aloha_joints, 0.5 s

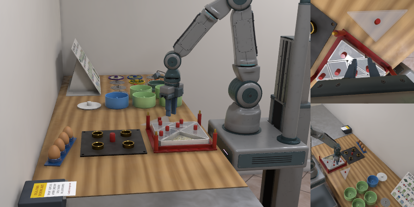R joints 1 3 -11 139 2 38 33, 355 -61 87, 0 1 -100, -73 -69 0, 28. Torso joints 457. Base. Camera 672 1470 609, -15 -94 -30, -99 15 2
[0.012, 0.055, -0.201, 2.432, 0.028, 0.656, 0.581, 0.26, 0.457, 0.000, 0.000, 0.000]

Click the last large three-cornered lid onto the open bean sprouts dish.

[0.214, 0.255, -0.292, 2.275, 0.128, 0.628, 0.265, 0.26, 0.457, 0.000, 0.000, 0.000]
